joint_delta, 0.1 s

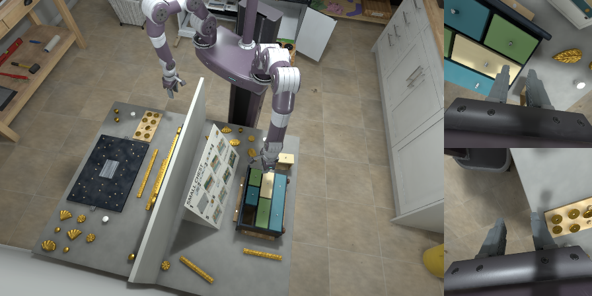R joints 11 27 47 113 -1 -8 64, 293 -234 150, 1 0 -100, 96 27 1, 43. L joints 40 56 3 107 -1 15 96, 357 440 162, 0 0 -100, -70 -71 0, 30. Torso joints 924. Base. Camera 900 573 1255, -40 -29 -87, -63 78 3

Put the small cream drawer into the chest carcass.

R500500499499500501500500 L557460521551497470652500 B500500500
